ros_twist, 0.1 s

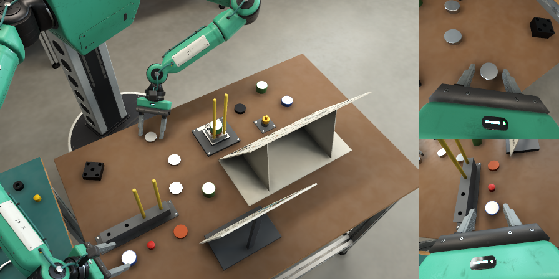R 678 -484 60, 12 70 -71, 98 -17 -1, 64. L 426 -121 17, 36 -61 -70, -86 -51 0, 64. Camera 1061 -548 1080, -36 42 -83, 76 65 0

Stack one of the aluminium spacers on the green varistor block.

right_twist: {linear: {x: 0.000, y: 0.000, z: 0.000}, angular: {x: 0.00, y: 0.00, z: 0.00}}
right_gripper: {position: 0.064}
left_twist: {linear: {x: -0.001, y: 0.001, z: -0.005}, angular: {x: 0.00, y: 0.00, z: 0.00}}
left_gripper: {position: 0.064}
